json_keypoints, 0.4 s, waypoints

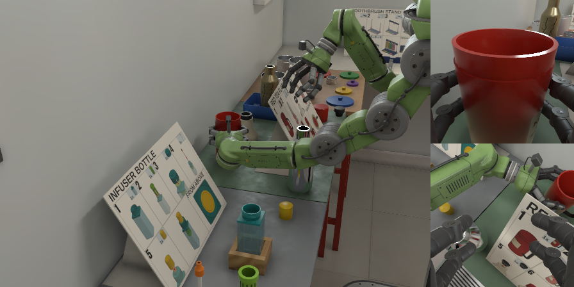R 428 -32 303, 46 41 -79, 68 -73 2, 64, tips 18 -40 146, 18 40 147, -18 40 147, -18 -40 147. L 667 -63 109, 36 -91 -18, -93 -37 0, 84, tips 19 51 147, 18 -49 146, -18 -49 146, -18 50 146. Base. Camera 158 1351 815, 33 -83 -45, -93 -36 -2
{"right": {"points": [372.5, -80.7, 397.4, 398.9, -1.2, 301.7, 456.4, -62.3, 303.6], "thumb": [18.5, -39.9, 146.3], "index": [18.4, 40.0, 146.6], "middle": [-18.4, 40.2, 146.8], "ring": [-18.4, -40.1, 146.7]}, "left": {"points": [623.4, 46.5, 130.6, 619.0, -82.4, 109.2, 715.4, -44.0, 109.5], "thumb": [18.9, 50.9, 146.6], "index": [18.4, -48.8, 146.3], "middle": [-18.4, -48.7, 146.2], "ring": [-18.4, 50.1, 146.2]}, "base": [0.0, 0.0, 0.000]}

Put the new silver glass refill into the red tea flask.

{"right": {"points": [327.2, -26.3, 345.8, 336.1, 59.8, 252.7, 404.6, 11.8, 252.4], "thumb": [18.5, -39.5, 146.8], "index": [18.4, 40.7, 146.6], "middle": [-18.4, 40.5, 146.8], "ring": [-18.4, -40.4, 146.7]}, "left": {"points": [623.4, 46.6, 129.6, 625.8, -79.6, 108.6, 708.5, -46.6, 108.7], "thumb": [18.9, 7.0, 138.5], "index": [19.4, 8.2, 125.3], "middle": [-17.4, 12.3, 126.2], "ring": [-17.4, -9.9, 126.3]}, "base": [0.0, -0.1, 0.000]}
